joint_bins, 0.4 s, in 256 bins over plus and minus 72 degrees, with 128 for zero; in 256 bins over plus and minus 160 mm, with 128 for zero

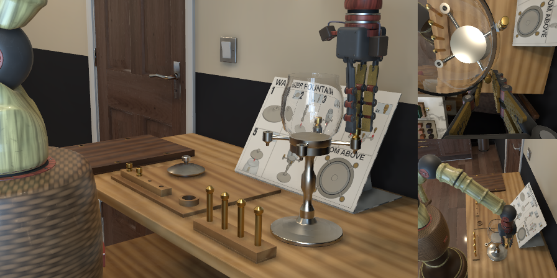R joints 4 23 23 76 0 57 59, 690 -46 244, 1 0 -100, 89 46 1, 22. Torso joints 266. Camera 158 -968 446, 24 94 -23, 97 -25 0

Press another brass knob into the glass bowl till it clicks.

119 137 121 115 128 140 132 62 128
